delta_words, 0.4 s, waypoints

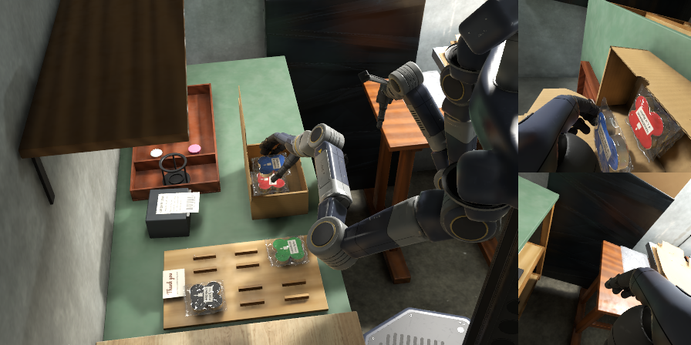R 307 1087 1396, -16 99 4, 17 -1 99, 96, tips 15 -12 123, 21 106 124, 4 106 125, -13 107 122, -28 104 102. L -12 1125 1219, -65 76 -8, 11 -1 -99, 85, tips 15 3 124, 21 -96 125, 4 -98 125, -13 -91 122, -27 -92 108. Base. Camera 1250, -3 69 73, 100 4 0

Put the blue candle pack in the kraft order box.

R right 0 tipaway 0 L left 5 up 1 away 31 tipaway 1 close 15t500485501i500508501m500503500r500500500l500500500 B500500500
